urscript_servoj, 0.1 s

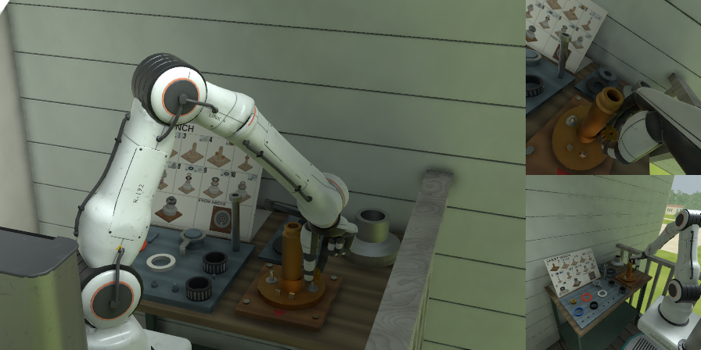R joints 42 17 120 51 37 -99, 529 -258 88, 0 11 -99, 100 -2 0, 29, tips 22 40 177, 33 90 178, 9 90 178, -14 61 80, -31 59 72. Torso joints 500. Base. Camera -803 -580 952, 86 29 -42, 32 -95 1
servoj([0.7386, 0.2970, 2.0860, 0.8966, 0.6462, -1.7247])
rq_move(201)
set_thumb([0.022, 0.040, 0.177])
set_index([0.033, 0.090, 0.178])
set_middle([0.009, 0.090, 0.178])
set_ring([-0.014, 0.061, 0.080])
set_little([-0.031, 0.059, 0.072])
set_torso([0.500])
set_base([0.000, 0.000, 0.0000])

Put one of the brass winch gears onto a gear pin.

servoj([0.7386, 0.2999, 2.0960, 0.9328, 0.6313, -1.7601])
rq_move(228)
set_thumb([0.022, 0.049, 0.175])
set_index([0.033, 0.086, 0.177])
set_middle([0.009, 0.086, 0.177])
set_ring([-0.014, 0.062, 0.079])
set_little([-0.030, 0.059, 0.072])
